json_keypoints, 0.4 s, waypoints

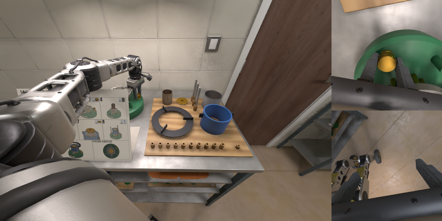R 250 -379 214, 0 0 -100, 0 -100 0, 110. L 518 527 81, -4 5 -100, -98 -17 3, 33. Base. Head 33 41. Camera 110 46 477, 63 41 -66, 54 -84 0
{"right": {"points": [249.9, -379.1, 333.6, 249.9, -314.0, 213.7, 249.8, -444.0, 213.6]}, "left": {"points": [523.3, 521.2, 200.3, 492.2, 522.6, 81.4, 544.8, 531.8, 79.8]}, "base": [0.0, 0.0, 0.000], "head": [0.576, 0.717]}

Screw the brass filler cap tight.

{"right": {"points": [250.1, -379.3, 333.5, 250.1, -314.2, 213.6, 250.1, -444.2, 213.5]}, "left": {"points": [524.0, 522.2, 201.3, 494.3, 525.9, 82.6, 542.6, 528.7, 80.5]}}
